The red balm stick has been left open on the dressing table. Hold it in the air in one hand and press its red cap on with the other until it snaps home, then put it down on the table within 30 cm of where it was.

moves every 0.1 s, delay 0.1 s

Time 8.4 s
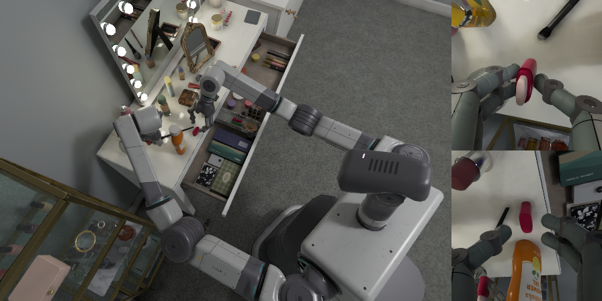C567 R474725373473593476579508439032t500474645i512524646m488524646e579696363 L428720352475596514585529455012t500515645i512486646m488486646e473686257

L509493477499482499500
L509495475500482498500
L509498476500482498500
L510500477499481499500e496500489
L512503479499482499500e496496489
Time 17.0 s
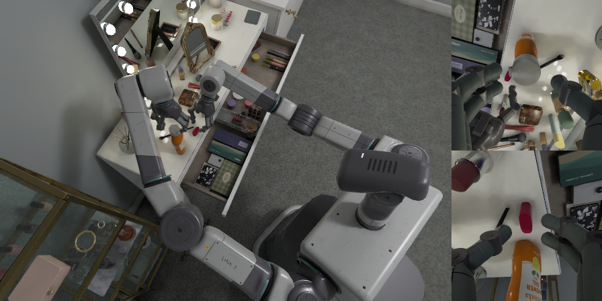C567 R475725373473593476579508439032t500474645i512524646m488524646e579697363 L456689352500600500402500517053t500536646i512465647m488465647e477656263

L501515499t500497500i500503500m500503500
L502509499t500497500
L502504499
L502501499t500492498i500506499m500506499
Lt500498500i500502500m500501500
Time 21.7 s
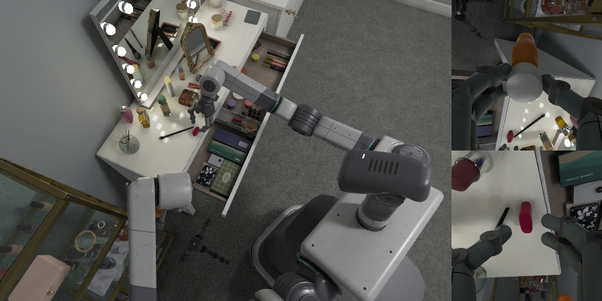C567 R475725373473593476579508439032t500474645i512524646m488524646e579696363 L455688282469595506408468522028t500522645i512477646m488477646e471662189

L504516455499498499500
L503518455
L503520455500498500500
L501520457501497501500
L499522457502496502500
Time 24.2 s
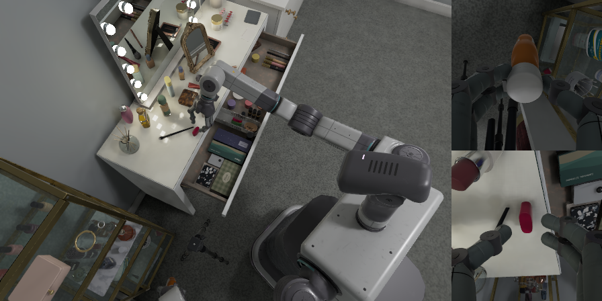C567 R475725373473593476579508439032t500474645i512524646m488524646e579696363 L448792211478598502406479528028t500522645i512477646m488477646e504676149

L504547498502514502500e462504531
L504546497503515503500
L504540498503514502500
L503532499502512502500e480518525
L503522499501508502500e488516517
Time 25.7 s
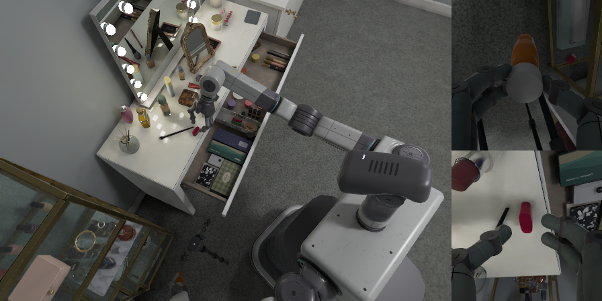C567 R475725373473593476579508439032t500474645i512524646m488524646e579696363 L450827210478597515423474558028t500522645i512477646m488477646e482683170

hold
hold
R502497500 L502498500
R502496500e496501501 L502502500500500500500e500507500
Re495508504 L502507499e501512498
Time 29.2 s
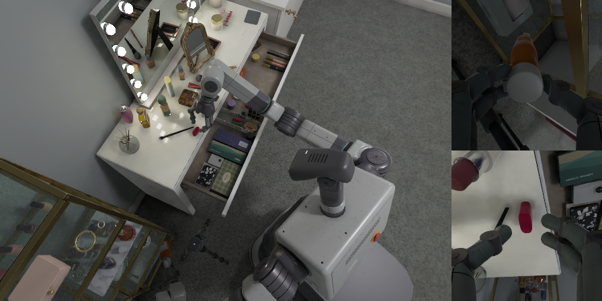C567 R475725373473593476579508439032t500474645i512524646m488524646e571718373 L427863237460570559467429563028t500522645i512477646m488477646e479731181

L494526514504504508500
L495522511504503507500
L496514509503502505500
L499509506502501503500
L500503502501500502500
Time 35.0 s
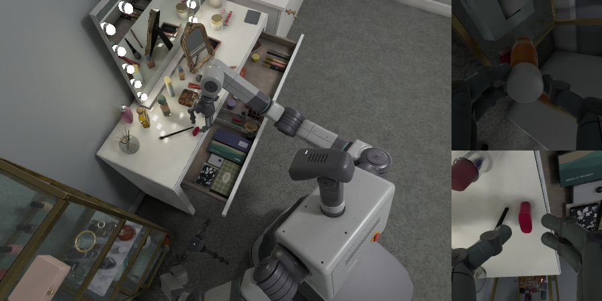C567 R475725373473593476579508439032t500474645i512524646m488524646e571718373 L420881252452568556464427558028t500522645i512477646m488477646e483755201

L504495499499500498500
L508493496498501496500
L513491490497501495500
L519491485496501495500
L522494478498502498500
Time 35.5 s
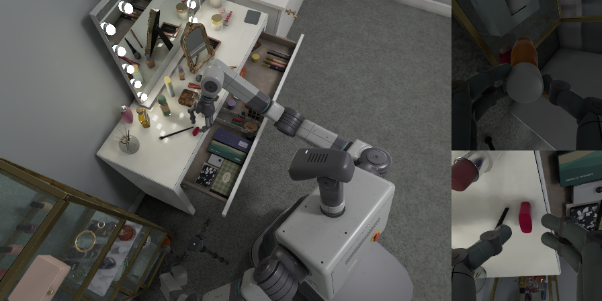C567 R475725373473593476579508439032t500474645i512524646m488524646e571718373 L423879250456572554461431560028t500522645i512477646m488477646e481750198

L521497473501504501500
L518499470502509501500
L512497471502512501500
L507495480500511500500
L502493488498508499500
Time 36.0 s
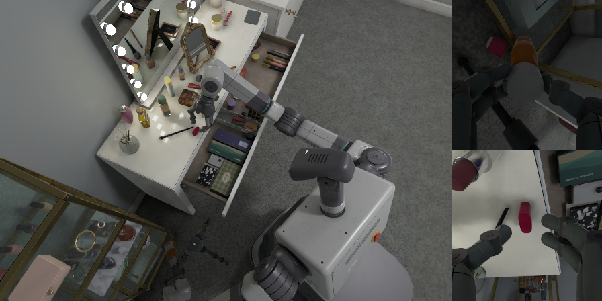C567 R475725373473593476579508439032t500474645i512524646m488524646e571718373 L433879236464573558467432565028t500522645i512477646m488477646e482746190

L500494494
hold
hold
hold
hold
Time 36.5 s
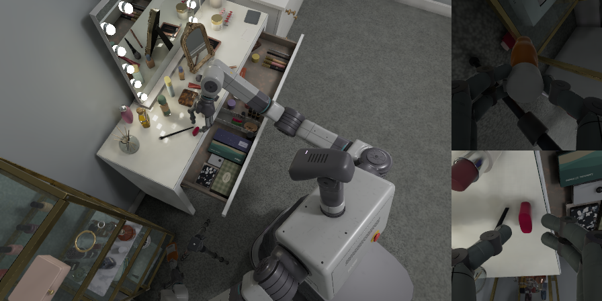C567 R475725373473593476579508439032t500474645i512524646m488524646e571718373 L433878233469575559471434569028t500522645i512477646m488477646e480744190

hold
L502497498501497499500
L504498496501492497500
L506501495502488496500
L507503495503485496500
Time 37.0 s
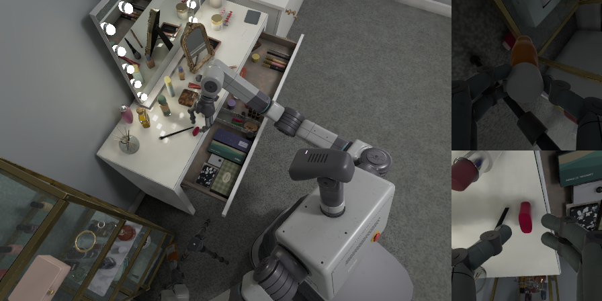C567 R475725373473593476579508439032t500474645i512524646m488524646e571718373 L434878232468575557466434567028t500522645i512477646m488477646e480743189

L508505495503484495500
L508505496503484495500
L507506497504484495500
L506507498504483495500
L503507498503483495500
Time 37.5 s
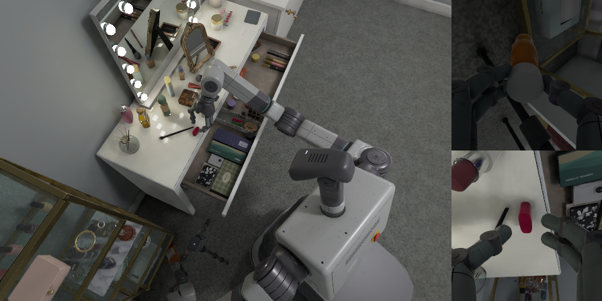C567 R475725373473593476579508439032t500474645i512524646m488524646e571718373 L437883229459576550441436550028t500522645i512477646m488477646e485747187

L502508497503485496500
L498510497502490498500
L495511497
L492507498
L493503499
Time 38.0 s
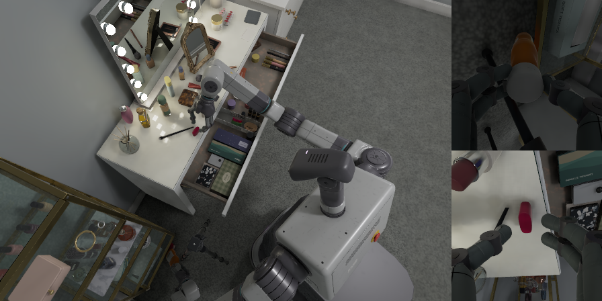C567 R475725373473593476579508439032t500474645i512524646m488524646e571718373 L436889228454578543428439533028t500522645i512477646m488478646e488753191

hold
hold
hold
L504499504497501505500
L507500507493503508500
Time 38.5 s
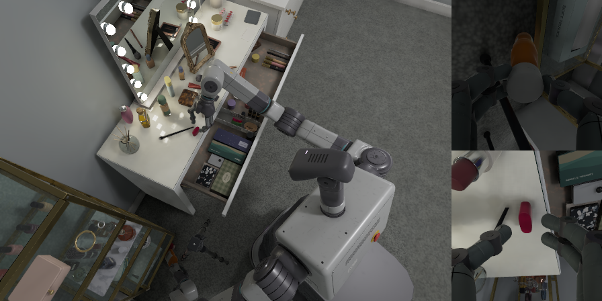C567 R475725373473593476579508439032t500474645i512524646m488524646e571718373 L434891228454578543428439533028t500522645i512477646m488478646e488755194

L508499506495503506500
L505497504
L505497504
L505497504
L504496503
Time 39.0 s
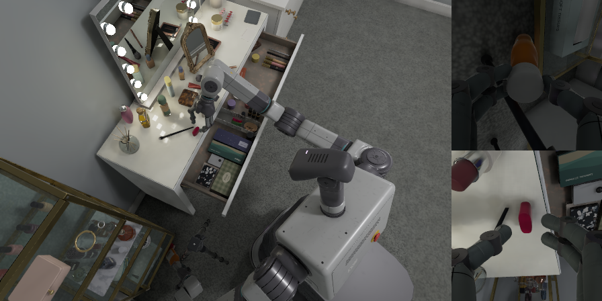C567 R475725373473593476579508439032t500474645i512524646m488524646e571718373 L437892231450577540434436540028t500522645i512477646m488478646e492757191

L503496503
hold
hold
hold
L498498496502499498500
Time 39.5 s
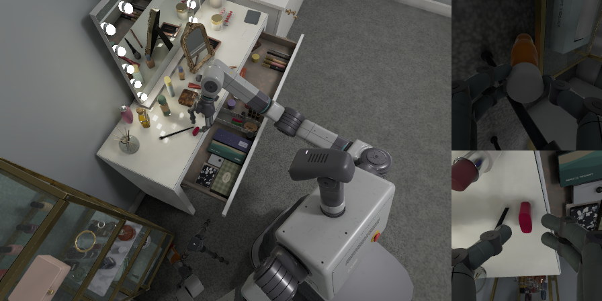C567 R475725373473593476579508439032t500474645i512524646m488524646e571718373 L438892232450577540434436540028t500522645i512477646m488478646e493757190

L495498492505498496500
L491497489506498495500
L491498488506498495500
L492498490506498496500
L496499494504498497500
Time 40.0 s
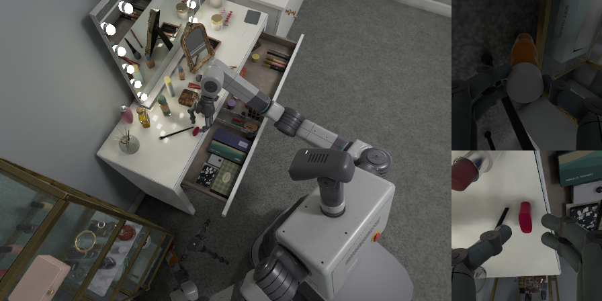C567 R475725373473593476579508439032t500474645i512524646m488524646e571718373 L434892227455577545428439532028t500522645i512477646m488478646e488756195

L498498497
hold
hold
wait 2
L499498501500502501500
L498498502500504501500
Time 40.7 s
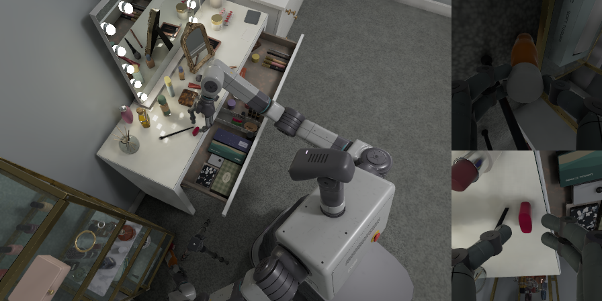C567 R475725373473593476579508439032t500474645i512524646m488524646e571718373 L433893226456577546426440530028t500522645i512477646m488478646e487757198

L498498504501504501500
L499498504501504501500
L502497505500504501500
L503497505499504501500
L504497505499505500500
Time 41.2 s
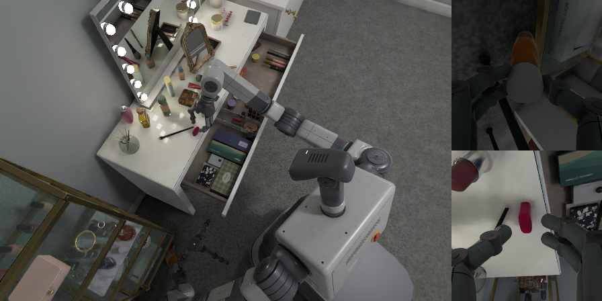C567 R475725373473593476579508439032t500474645i512524646m488524646e571718373 L433893227459576550429439535028t500522645i512477646m488477646e487758201

L504497504499505500500
L505496502499504500500
L506497502500504500500
L505497501500504500500
L504496501
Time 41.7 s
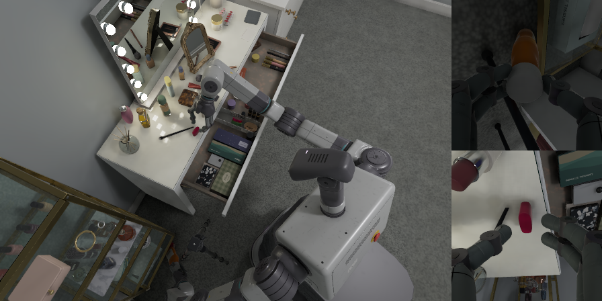C567 R475725373473593476579508439032t500474645i512524646m488524646e571718373 L435893229463577551433439542028t500522645i512477646m488477646e486757201

hold
L502497500
hold
hold
L499495500499503501500
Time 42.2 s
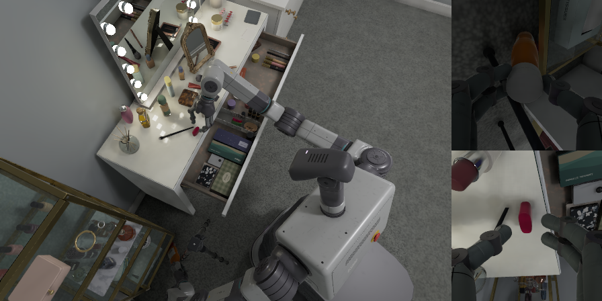C567 R475725373473593476579508439032t500474645i512524646m488524646e571718373 L436893230464577552433440543028t500522645i512477646m488477646e486757200

L497493499497507501500
L495489499495512502500
L494486500495515503500
L495485501495516503500e485489508
L496486502494516503500e484488511
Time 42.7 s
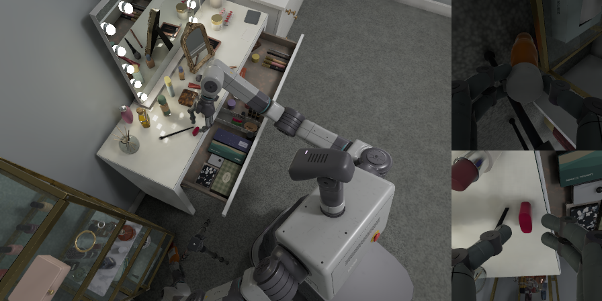C567 R475725373473593476579508439032t500474645i512524646m488524646e571718373 L434890229470580552443441558028t500522645i512477646m488477646e482753200

L495486504494516503500e486488510
L496486505495516503500e486488510
L498487507495516503500e487489512
L500487508494516503500e486489513
L500488510495516503500e489490516
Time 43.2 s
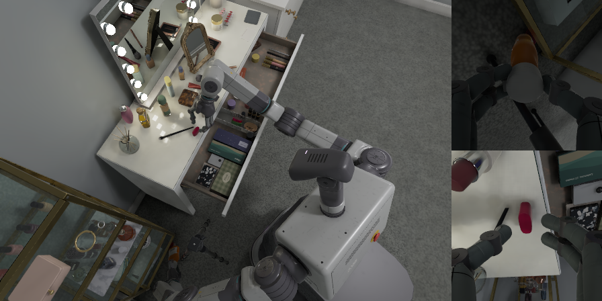C567 R475725373473593476579508439032t500474645i512524646m488524646e571719373 L432884232482585550467447578028t500522645i512477646m488477646e473745205

L501490510495516503500e490493518
L502492512495516503500e491494518
L502494513495515503500e493496517
L503497517497509502500e496500516
L503500522499504500500e499505516
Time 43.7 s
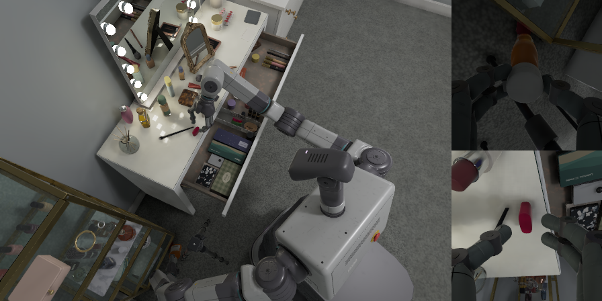C567 R475725373473593476579508439032t500474645i512524646m488524646e571718373 L432881238492589545495454589028t500522645i512477646m488477646e468738212

L503505522500501500500
L501510520
L500511515
L499509510
L499505505
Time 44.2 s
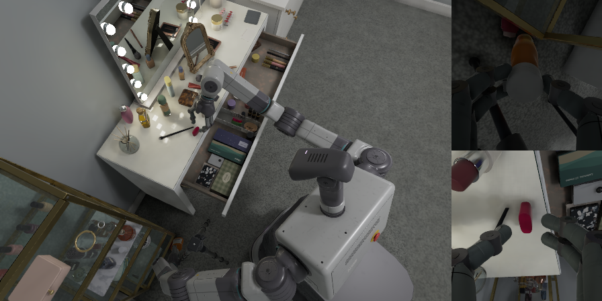C567 R475725373473593476579508439032t500474645i512524646m488524646e571718373 L433886249493589544499455589028t500522645i512477646m488477646e469743220

L500502504
L500500502
hold
hold
hold
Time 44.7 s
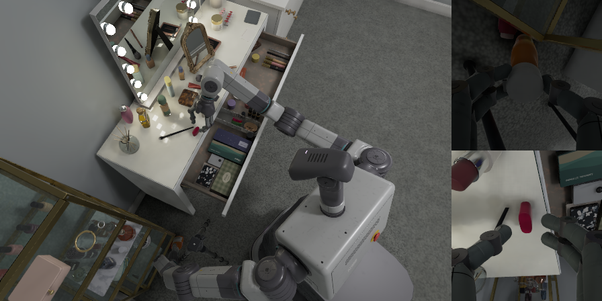C567 R475725373473593476579508439032t500474645i512524646m488524646e571718373 L433889250493589544499455589028t500522645i512477646m488477646e471748223

L500496496501502502500
L499497493501503503500
L499497491501503503500
L500496491501503503500
L501495490501502501500
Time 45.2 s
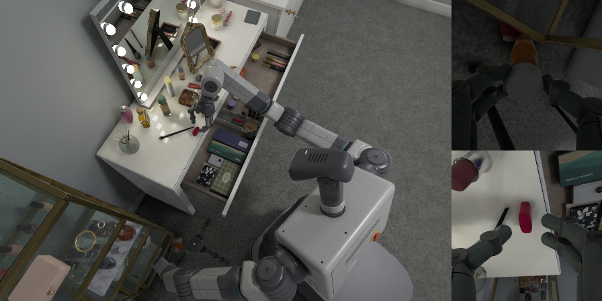C567 R475725373473593476579508439032t500474645i512524646m488524646e571718373 L432889248492589545503455589028t500522645i512477646m488477646e472748222

L502495492502500499500
L502496492501499499500
L502496491501499499500
L501496491501499498500
L501496491501498498500
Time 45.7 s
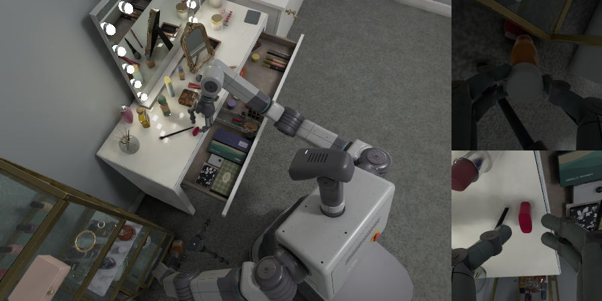C567 R475725373473593476579508439032t500474645i512524646m488524646e571718373 L432889243493588547503453588028t500522645i512477646m488477646e473748219

L502496493
L502497494
L501497497
hold
L501496500
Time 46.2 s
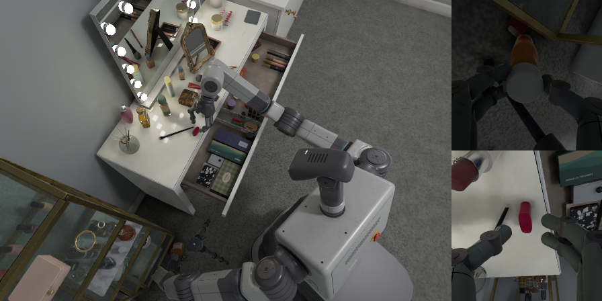C567 R475725373473593476579508439032t500474645i512524646m488524646e571718373 L433889240493588547501453588028t500522645i512477646m488477646e473749218

hold
L501496500
L502495503500499500500
L503494505500498501500
L503493503
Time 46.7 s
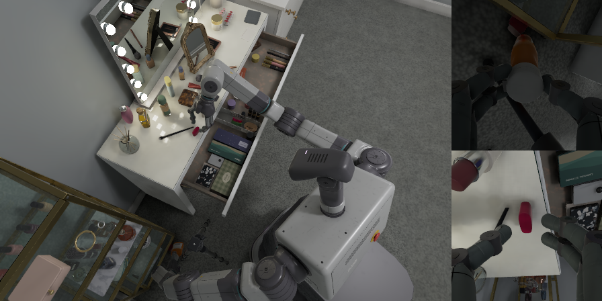C567 R475725373473593476579508439032t500474645i512524646m488524646e571718373 L433888241493588547500453588028t500522645i512477646m488477646e473748217

L501493499499501502500
L499494497498502501500
L497494496498502500500
L496495495499500500500
L496496495499498499500
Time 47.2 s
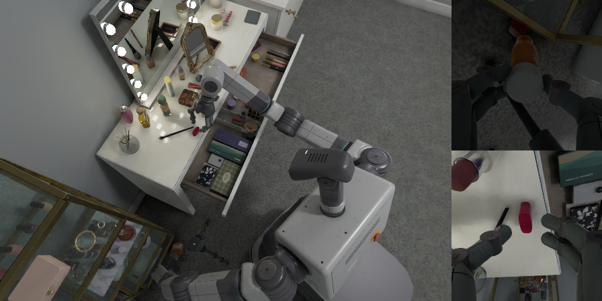C567 R475725373473593476579508439032t500474645i512524646m488524646e571718373 L432887240492589544502456590028t500522645i512477646m488477646e471745216

L496497496499497498500
L496496497499497498500
hold
hold
hold
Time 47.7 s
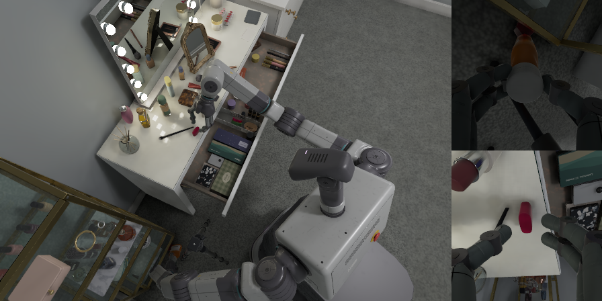C567 R475725373473593476579508439032t500474645i512524646m488524646e571718373 L430887238493590542497457590028t500522645i512477646m488477646e470745218

L499497499501498500500
L498497498501496499500
L498497497501495498500
L497497496501494498500
L496498496500493498500
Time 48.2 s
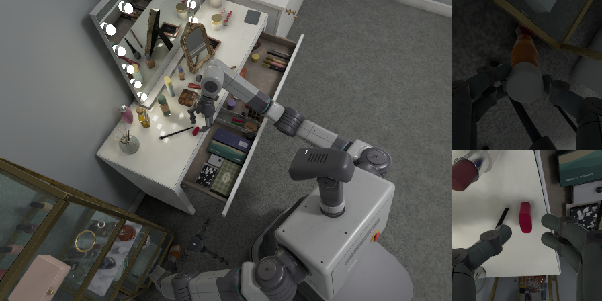C567 R475725373473593476579508439032t500474645i512524646m488524646e571718373 L429887237493590543490457590028t500522645i512477646m488477646e471746218

L496497496501493497500
L497497497501493497500
L496497496501492497500
L496497496501492497500
L497497496501492497500
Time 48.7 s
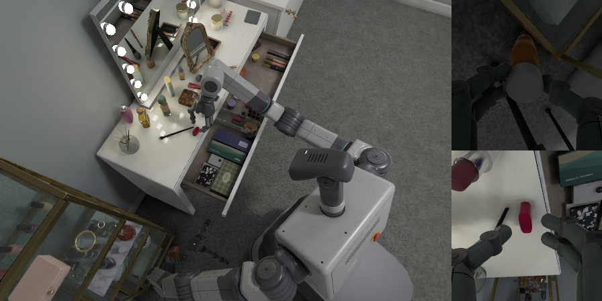C567 R475725373473593476579508439032t500474645i512524646m488524646e571718373 L426887235492590543475457587028t500522645i512477646m488477646e473749219

L497497497501493497500
L498497497501495498500
L499496498501497499500
hold
hold
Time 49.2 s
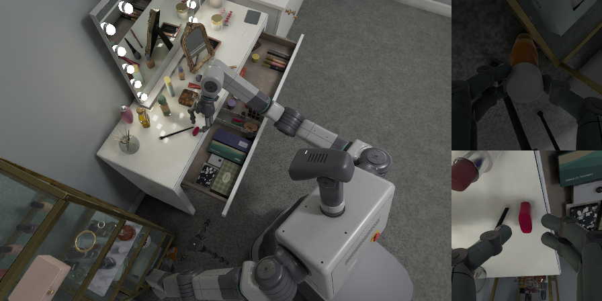C567 R475725373473593476579508439032t500474645i512524646m488524646e571718373 L425888234492590543465457583028t500522645i512477646m488477646e474751220

Li500522493
L502496500
L503493500
L505490500
L509489502500503502500
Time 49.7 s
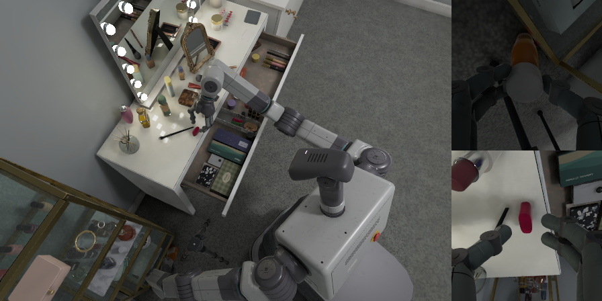C567 R475725373473593476579508439032t500474645i512524646m488524646e571718373 L425887234492590543465457583028t500522645i512477646m488477646e473750220

L514490506500506503500
L515491510501509504500
L513494511501510505500
L512496512501510506500
L511497514501510506500
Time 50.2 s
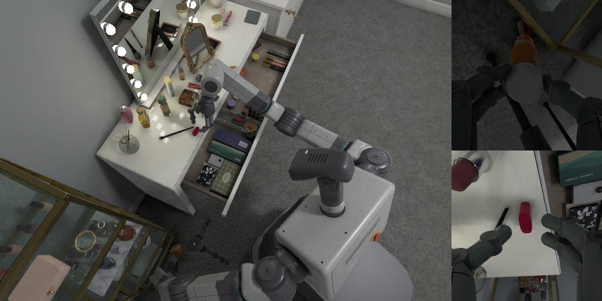C567 R475725373473593476579508439032t500474645i512524646m488524646e571718373 L432884238491589544480455587028t500522645i512477646m488477646e469742215

L509497511501508505500
L506497508501506504500
L503498504
L502497502500501500500
hold
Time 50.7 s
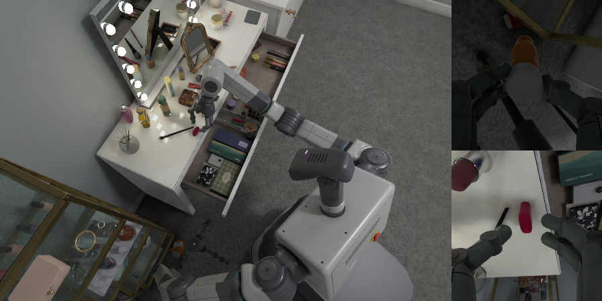C567 R475725373473593476579508439032t500474645i512524646m488524646e571718373 L435885243491588546493454588028t500522645i512477646m488477646e469741214

hold
R503492499i500501500m500501500 L498495494500498500500
R505486499e501488506 L495492488500495500500
R506480499500501500500e503483509 L492488482500493501500
R507478501500503500500e503482508 L491485478499491501500
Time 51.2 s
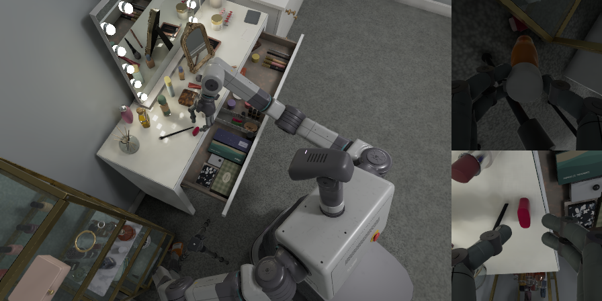C567 R476721373473593477579508439033t500474645i512525647m488525647e572716375 L434883239489589545489454588028t500522645i512477646m488477646e468740212

R508477506500507499500e504481508 L490481472498488500500
R507479510499511499500e505480508 L491477469498486500500
R507482515499512498500e506480509 L495471466497483500500
R506484518500512498500e505481507 L501466469497482500500
R505488521500512499500e503485505 L511463476497482500500
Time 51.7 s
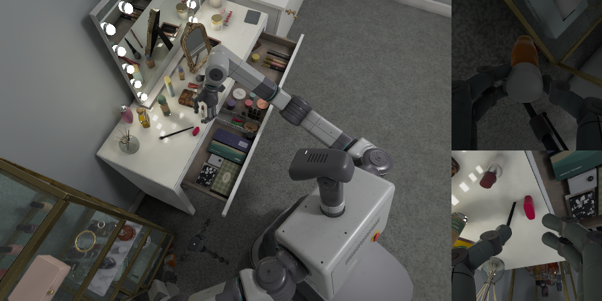C567 R479711378471594481568506426033t500474645i512525647m488525647e575706380 L429872223478591535466459584028t500522645i512477646m488477646e466728200

R505489522500513499500 L518458481497482500500
R506492522499513498500 L523457487497484500500
R505494523499512498500 L527457492497484500500
R504496523500512499500 L528457497498485499500
R505497523500512499500 L526455498498485499500e530478463
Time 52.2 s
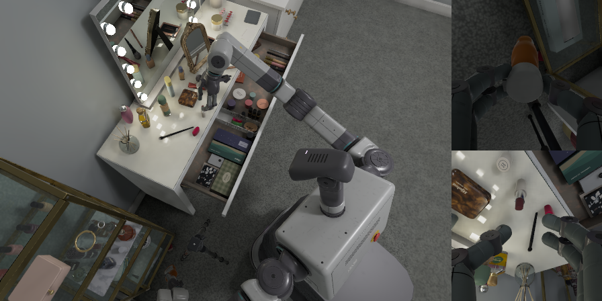C567 R480707391471595487548503412033t500474645i512525647m488525647e577700383 L439850215469593520440464571028t500522645i512477646m488477646e474708177

R505499523500512498500e501493499 L521454500499485499500e528478473
R505500524500512498500 L518451501499484499500e528478476
R504505523500512498500 L513453501499484498500e529484479
R504502523500512499500 L505449504500484498500e529485481
R505504522500513499500 L501448503501484497500e527488485
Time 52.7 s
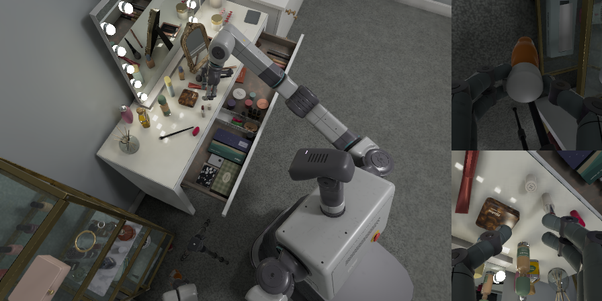C567 R482708404472596493527501404033t500474645i512525647m488525647e579697384 L449825214468594508420468551028t500522645i512477647m488477646e493695159

R505504521500512499500 L497449503502485498500
R505508522500512498500 L494449503502485498500
R505507522500513498500 L492449503502485499500
R504508521500513499500 L491450502502486500500e516496494
R504509519500512499500 L491451501502488501500e515499495
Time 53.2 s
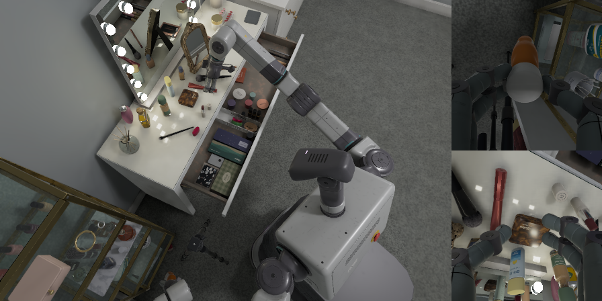C567 R484713416474597499503500400033t500474645i512525647m488525647e580694385 L446798216470595501408471524028t500522645i512477647m488477646e507688152

R505511519500512499500 L491449500503489502500e515499496
R505512519500512498500 L493449500503489503500i500523492m500522492e515499496
R504512516500511498500 L495449499503490504500e515499497
R502511511500509499500 L498450499502492505500e515499497
R502509507500507500500 L500449499502493506500e516499497
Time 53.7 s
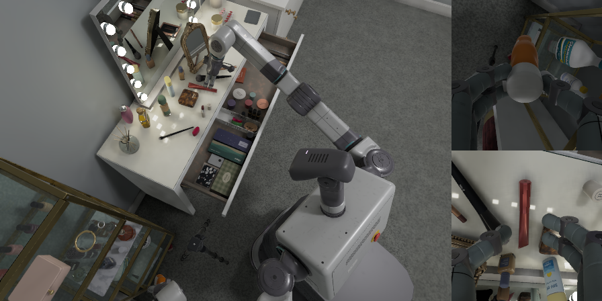C567 R485720426478597504481499402033t500474645i512525647m488525647e579692384 L442771216466594500406466504028t500522645i512477647m488477646e519686148

R502506503501505500500 L502449499502494507500e516499497
R503503501 L504449501502496507500e515500497
L506451503502497507500e512508497
L507455505502498506500e507510498
L508462507502500504500e502506499
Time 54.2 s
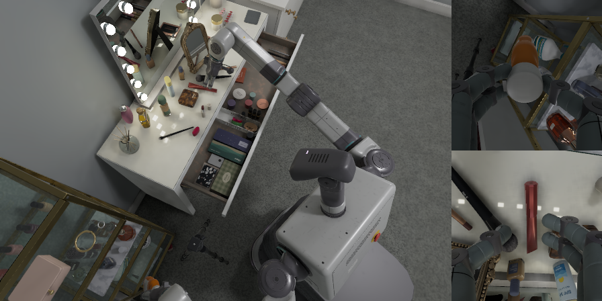C567 R485723428478597506475500403033t500474645i512525647m488525647e579693384 L443745217455589500411455494028t500522645i512477647m488477646e531687145

L507471507501501503500e497502501
L505481505501501502500
L503489503
hold
hold
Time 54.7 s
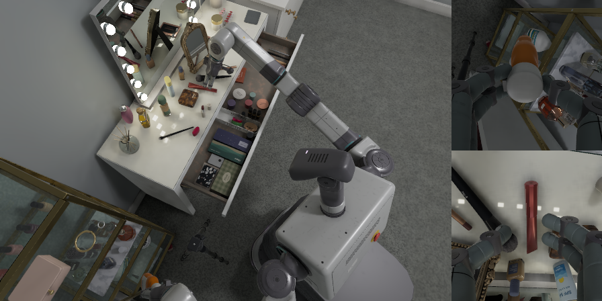C567 R485723428478597506475500403033t500474645i512525647m488525647e579693384 L445734219452588502412453494028t500522645i512477647m488477646e533689145

hold
hold
hold
hold
R503499499 L502498499
hold
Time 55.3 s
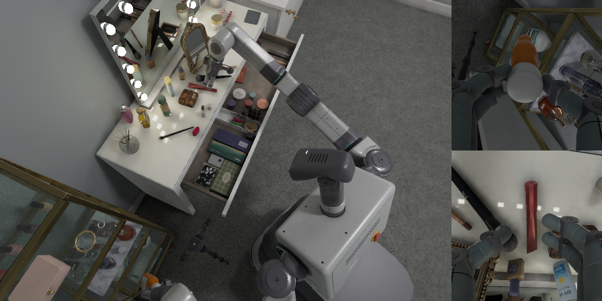C567 R485723428478597506475500403033t500474645i512525647m488525647e579693384 L445734219452588502412453494028t500522645i512477647m488477646e533689145

hold
hold
L504490504500501501500
L507483509501502501500
L510476517502504500500
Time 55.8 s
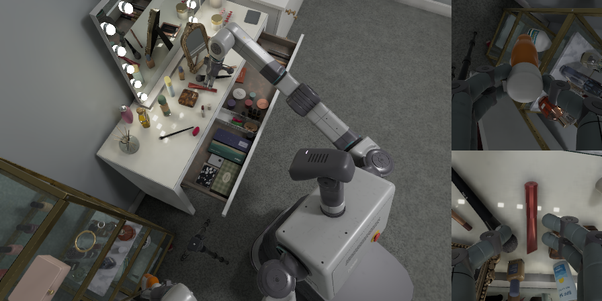C567 R485723428478597506475500403033t500474645i512525647m488525647e579694384 L446733220452588502412453494028t500522645i512477646m488477646e533689145

L512472524502506499500e475502503
L513470531502508497500e465501505
L514471537502510496500e457499509
L513473541502511496500e450498513
L511474543502511497500e445499518
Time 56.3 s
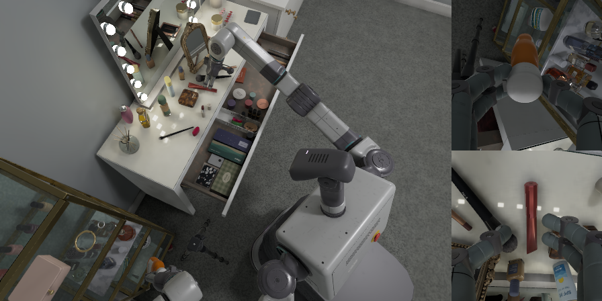C567 R485723428478597506475500403033t500474645i512525647m488525647e579694384 L452720234457590511410457504028t500522645i512477646m488477646e521689147

L508475542501510498500e442500524
L507476542500509499500e439503531
L504476543500509501500e438508538
L502475543500509502500
L500474542499508503500
